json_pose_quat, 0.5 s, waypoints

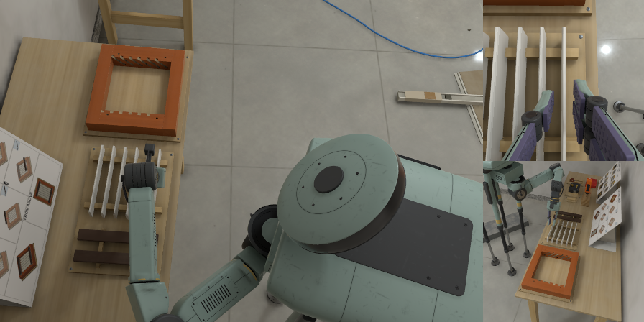R 589 -102 90, 11 -40 -91, -96 -26 0, 22. Base. Camera 255 442 1451, 8 -44 -89, -95 -31 7
{"arm": {"position": [0.589, -0.102, 0.090], "rotation": [0.131, 0.776, -0.593, 0.170], "gripper": 0.022}, "base": [0.000, 0.000, 0.000]}

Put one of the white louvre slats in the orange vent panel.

{"arm": {"position": [0.589, -0.102, 0.058], "rotation": [0.132, 0.777, -0.591, 0.171]}}
